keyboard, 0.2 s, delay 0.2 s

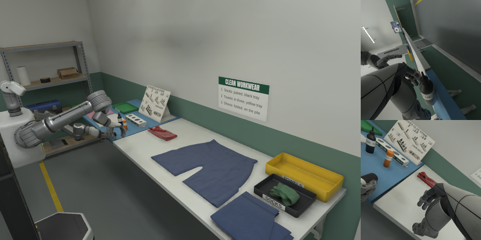R -514 765 1597, 4 100 3, 76 -5 64, 43, tips 14 21 134, 25 80 135, 6 80 135, -11 81 131. L -645 814 1753, 70 34 63, -67 -1 75, 72, tips 11 -7 134, 25 -95 135, 6 -95 135, -11 -96 132. Base. Camera 851, -2 38 92, 100 6 0

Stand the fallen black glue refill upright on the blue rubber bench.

L> f4
